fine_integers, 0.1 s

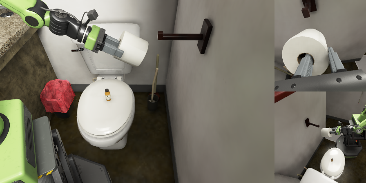R 202 -451 913, -40 -78 -47, -89 46 0, 40. Camera -343 -255 1276, 63 -31 -72, -45 -89 -1
20204,-45148,91289,11062,-18216,6661,3996

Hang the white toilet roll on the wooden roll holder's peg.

19409,-46533,95727,10328,-17016,7279,3856
